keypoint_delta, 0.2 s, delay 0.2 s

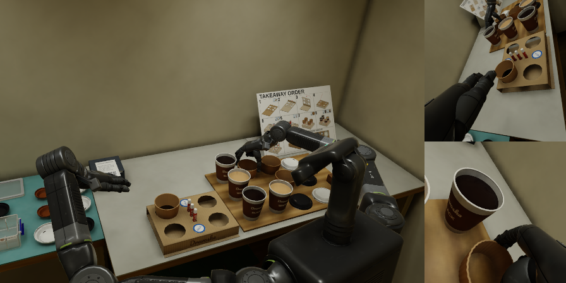R 216 877 1285, 0 100 0, -88 0 47, 81, tips 15 1 126, 23 99 126, 6 95 126, -10 40 60, -21 39 54. L -259 713 799, 0 100 0, -53 0 -85, 30, tips 56 -104 75, 26 -143 96, 4 -153 102, -18 -145 97, -40 -123 85. Base. Camera 933, 4 51 86, 100 -7 0

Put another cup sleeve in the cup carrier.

R500468500486499508513499493t501508501i500495501m500496500r500501498l500501498 L500500500502500504497500496t500500500i500500500m500500500l500500500 B500500500
